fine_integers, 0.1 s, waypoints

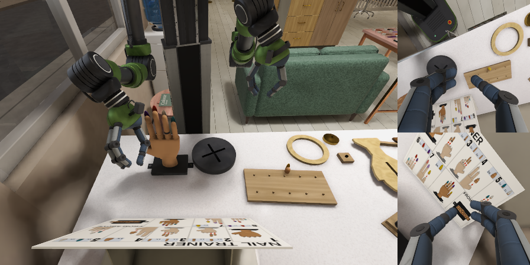R 587 -292 209, 81 0 -59, 41 -71 57, 24, tips 0 -21 146, 12 20 146, -12 20 146. L 464 126 259, 5 -3 -100, 67 74 1, 26, tips 0 22 145, 12 -21 147, -12 -21 147. Camera 920 -194 584, -70 16 -69, 26 97 -3
58714,-29187,20861,23351,9630,11867,2366,0,-2094,14570,1152,1982,14646,-1151,1983,14646,46375,12575,25878,11056,28808,-230,2571,0,2170,14541,1152,-2120,14667,-1151,-2103,14693

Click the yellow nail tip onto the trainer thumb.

61378,-25008,20948,20032,13779,12495,2351,0,-2170,14591,1152,2062,14668,-1152,2062,14668,45047,20100,25429,8291,29763,1226,2608,0,2150,14515,1152,-2131,14629,-1152,-2079,14690
